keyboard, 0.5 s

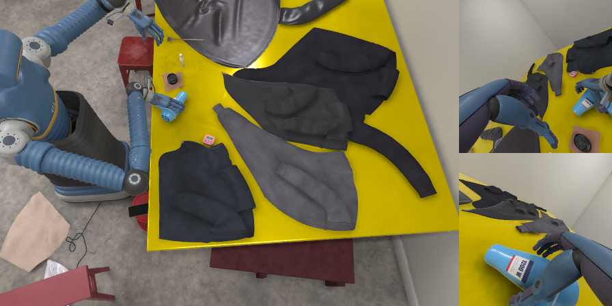R -305 1496 921, 37 90 21, 87 -26 -43, 99, tips 15 -15 141, 23 99 142, 6 99 142, -10 100 137. L -384 1210 1106, 21 97 -12, -87 24 43, 78, tips 15 5 142, 23 -87 142, 6 -88 142, -11 -88 138. Camera 2292, 0 92 39, 100 0 0

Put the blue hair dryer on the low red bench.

R> d3 f8 w2 x4 thumb 0 -2 -1 index 0 -2 0
